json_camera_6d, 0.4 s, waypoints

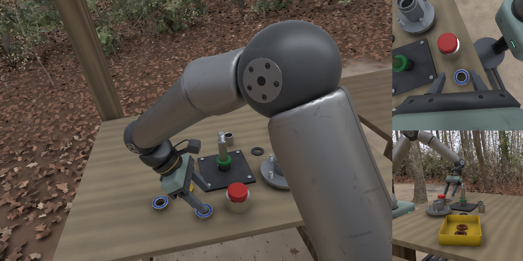R 17 168 632, 61 69 39, -12 56 -82, 59. Base. Camera 539, -13 -83 -54
{"arm": {"position": [0.017, 0.168, 0.632], "rotation": [0.786, -0.452, -0.422, -0.117, 0.561, -0.819], "gripper": 0.059}, "base": [0.000, 0.000, 0.000]}

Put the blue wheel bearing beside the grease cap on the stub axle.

{"arm": {"position": [0.014, 0.186, 0.633], "rotation": [0.788, -0.450, -0.420, -0.117, 0.561, -0.820], "gripper": 0.059}, "base": [0.000, 0.000, 0.000]}
